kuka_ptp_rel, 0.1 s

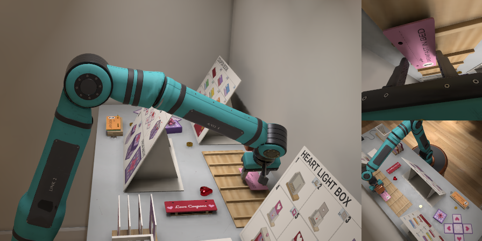R joints 12 14 101 39 69 -104, 786 -21 29, 13 57 -81, -97 23 0, 57. Base. Camera 46 -1157 727, 36 86 -36, 93 -37 3

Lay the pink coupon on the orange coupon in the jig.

PTP_REL {A1 -0.24, A2 -0.73, A3 -0.90, A4 -0.31, A5 1.14, A6 1.25}
GRIP(44.9)
